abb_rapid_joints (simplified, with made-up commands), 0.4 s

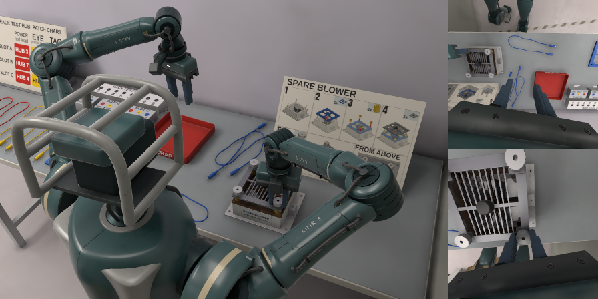R joints 117 27 -117 107 -70 70 50, 416 -90 110, 0 1 -100, 36 -93 -1, 26. L joints 147 41 -117 95 -48 100 -132, 397 209 354, 1 -1 -100, 0 100 -1, 42. Torso joints 365. Base. Camera -224 -486 968, 56 50 -66, 62 -78 -7
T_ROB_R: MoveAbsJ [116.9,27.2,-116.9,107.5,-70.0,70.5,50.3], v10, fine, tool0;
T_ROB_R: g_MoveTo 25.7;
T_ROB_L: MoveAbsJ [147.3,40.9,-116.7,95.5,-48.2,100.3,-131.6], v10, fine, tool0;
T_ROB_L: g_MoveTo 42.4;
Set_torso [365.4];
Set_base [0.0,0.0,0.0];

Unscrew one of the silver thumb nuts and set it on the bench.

T_ROB_R: MoveAbsJ [113.0,28.9,-112.0,107.6,-73.5,74.2,4.4], v50, fine, tool0;
T_ROB_R: g_MoveTo 17.9;
Set_base [-0.1,-0.1,0.0];
